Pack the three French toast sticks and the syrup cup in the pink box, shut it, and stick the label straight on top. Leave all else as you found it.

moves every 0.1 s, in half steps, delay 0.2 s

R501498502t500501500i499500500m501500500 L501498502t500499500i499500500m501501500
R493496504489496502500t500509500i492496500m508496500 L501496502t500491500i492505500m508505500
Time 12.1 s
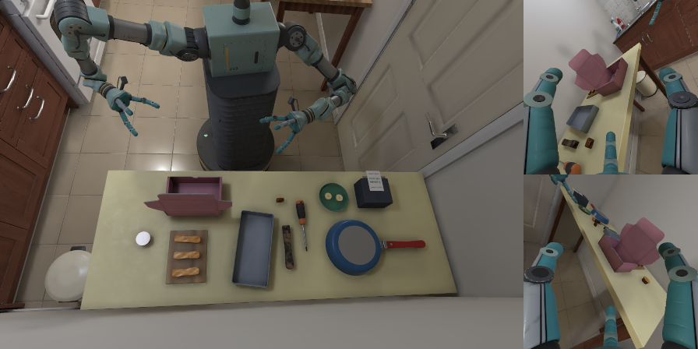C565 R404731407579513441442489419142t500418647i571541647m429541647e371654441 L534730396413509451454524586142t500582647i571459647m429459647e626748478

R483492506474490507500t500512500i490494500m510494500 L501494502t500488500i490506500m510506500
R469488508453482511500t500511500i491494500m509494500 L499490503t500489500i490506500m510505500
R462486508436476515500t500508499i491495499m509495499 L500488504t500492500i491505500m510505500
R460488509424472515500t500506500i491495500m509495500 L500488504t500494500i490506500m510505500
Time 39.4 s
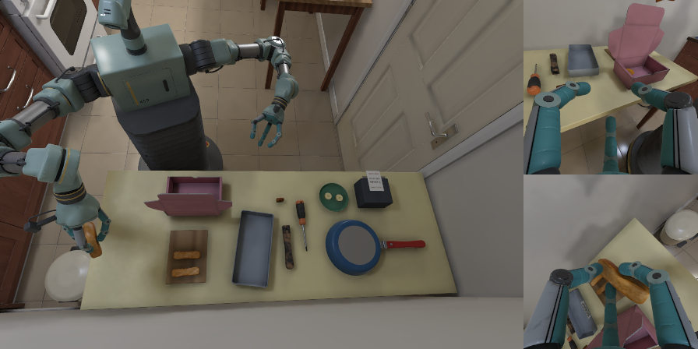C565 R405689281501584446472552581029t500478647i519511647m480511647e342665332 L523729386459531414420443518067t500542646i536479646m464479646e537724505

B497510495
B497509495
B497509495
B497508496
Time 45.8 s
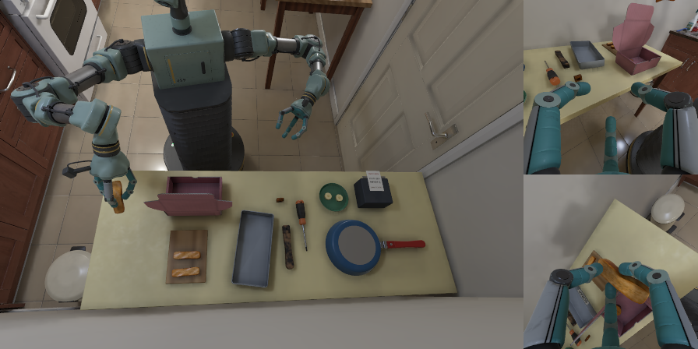C565 R415690311493584447485552584029t500478647i519511647m480511647e360665371 L547729397446532422423443530067t500542646i536479646m464479646e579724513

B498507496
B497508496
B497509496
B497509495
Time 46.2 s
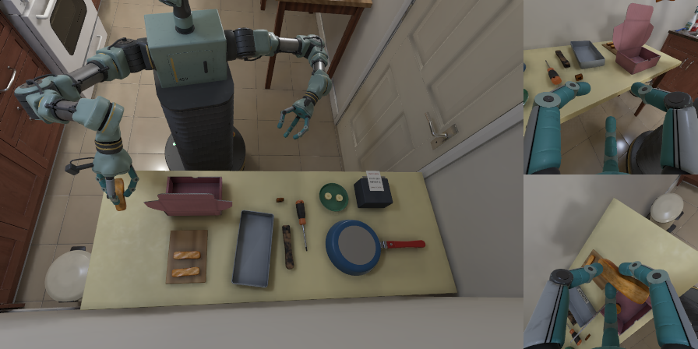C565 R416690313493584447486552584029t500478647i519511647m480511647e362665374 L549729398446531422424443530067t500542646i536479646m464479646e582724513

B497510495
B496510495
B496510495
B497510495
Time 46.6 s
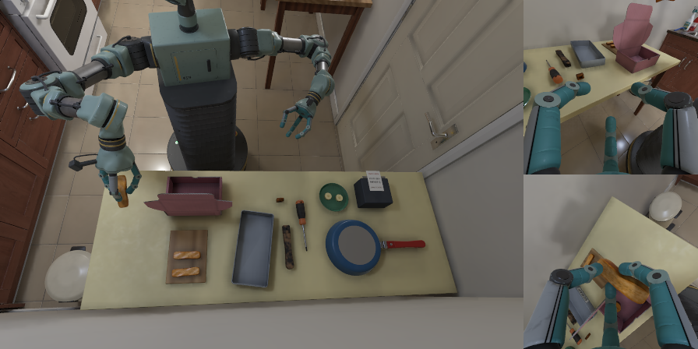C565 R418690316492584447487552584029t500478647i519511647m480511647e364665378 L552729399444531423424443532067t500542646i536479646m464479646e586724514

B497510495
B497510495
B497509495
B497508496
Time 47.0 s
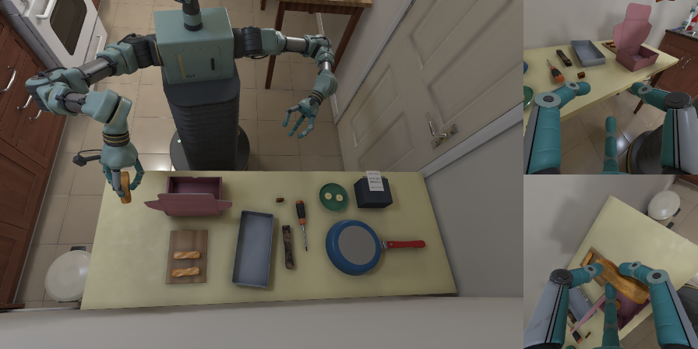C565 R419690319491584447488552585029t500478647i519511647m480511647e366665381 L554729400443531424425443533067t500542646i536479646m464479646e591724514

B498507497
B498506497
B498505497
B499504498
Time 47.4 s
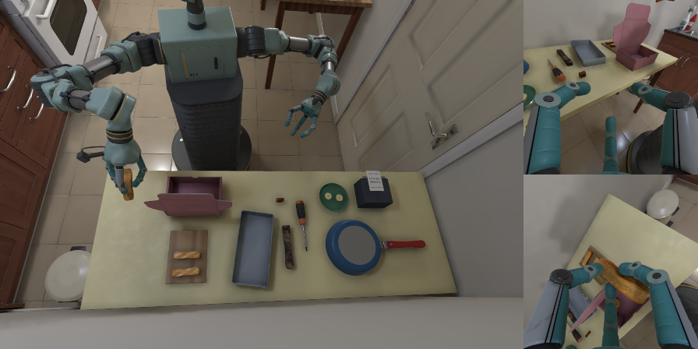C565 R420689321491584447489552585029t500478647i519511647m480511647e368665384 L556729401443531424425443533067t500542646i536479646m464479646e594724514

hold
B500501499
hold
B499502499
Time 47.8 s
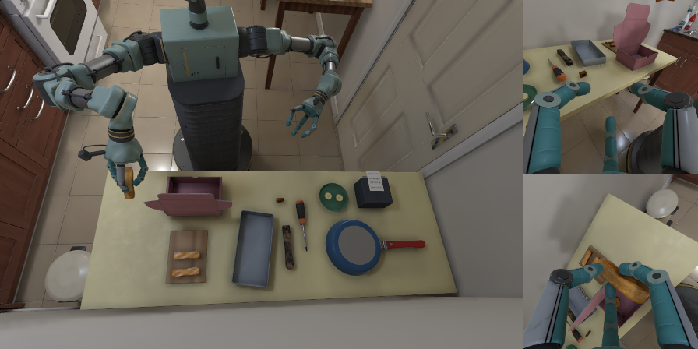C565 R421689321490584447489552585029t500478647i519511647m480511647e369665385 L557729400442531425425443534067t500542646i536479646m464479646e595724514

B499503499
B498504498
B498505497
B498507497
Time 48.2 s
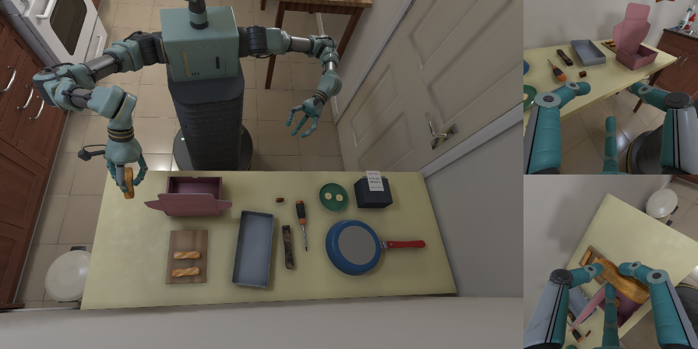C565 R421689322490584447490552585029t500478647i519511647m480511647e369665386 L557729401442531425425443534067t500542646i536479646m464479646e596724514

B498508496
B497508496
B497509495
B497509495
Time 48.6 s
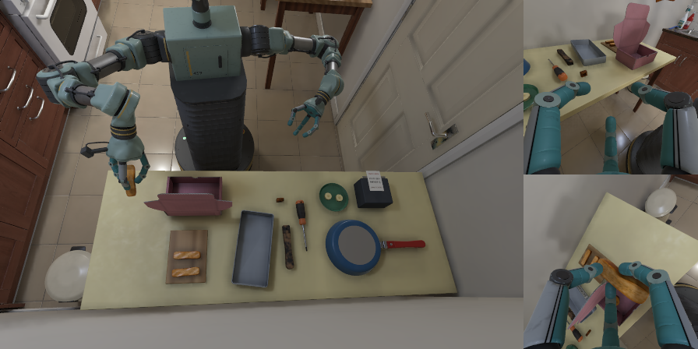C565 R422690325490584447491552585029t500478647i519511647m480511647e371665388 L560729401441531426426443535067t500542646i536479646m464479646e599724514

B497510495
B496510495
B496510495
B497510495
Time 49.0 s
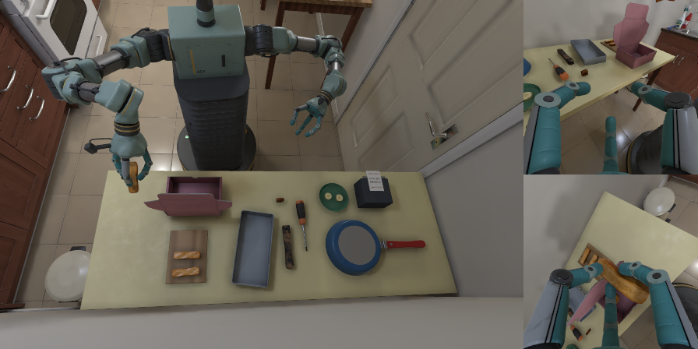C565 R423690327489584447492552585029t500478647i519511647m480511647e373665392 L562729402440531426426443536067t500542646i536479646m464479646e604724514

B497510495
B497509495
B497508496
B497508496
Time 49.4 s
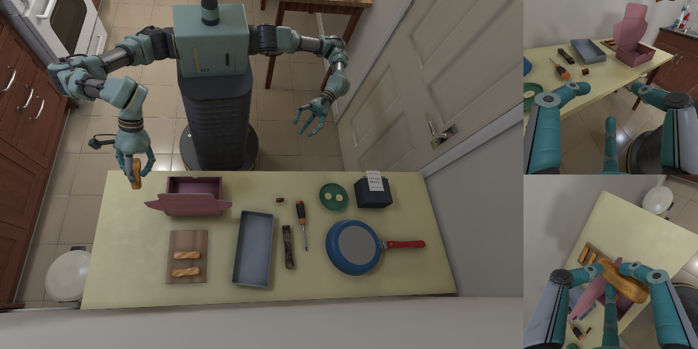C565 R425689330488584448493552585029t500478647i519511647m480511647e376665395 L564729403439531427427443537067t500542646i536479646m464479646e608724514

B498507496
B498506497
B499505498
B499503498
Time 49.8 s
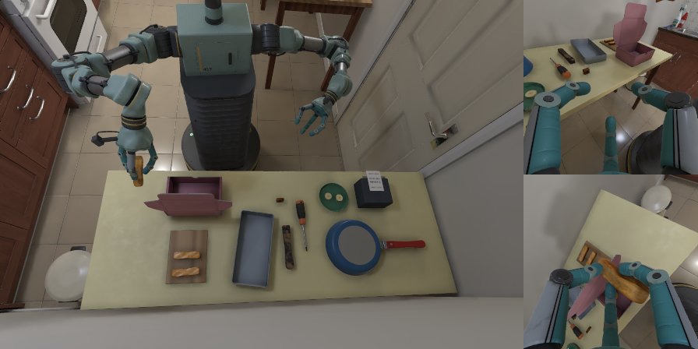C565 R426689332488584448494552585029t500478647i519511647m480511647e377665398 L567729403438531428427443538067t500542646i536479646m464479646e611724514

B499502499
hold
hold
B500501499
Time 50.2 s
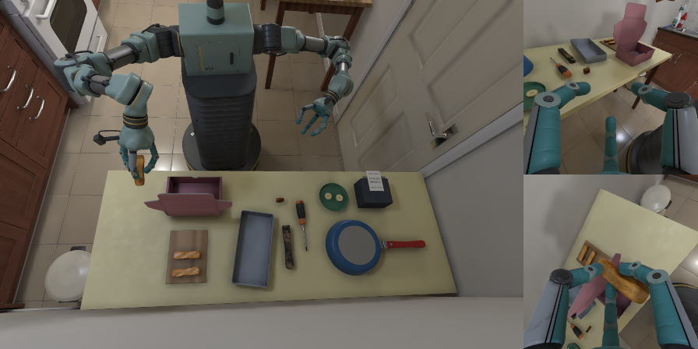C565 R426690332487584448494552585029t500478647i519511647m480511647e378665399 L567729403438531428427443538067t500542646i536479646m464479646e612724514

B499503498
B498505497
B498506497
B498507497
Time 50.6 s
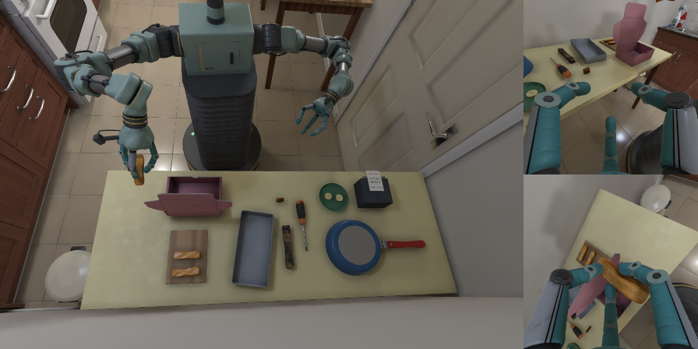C565 R426690333487584448495552585029t500478647i519511647m480511647e379665400 L567729403438532428427443538067t500542646i536479646m464479646e613724514

B498508496
B497509496
B497509495
B497509495
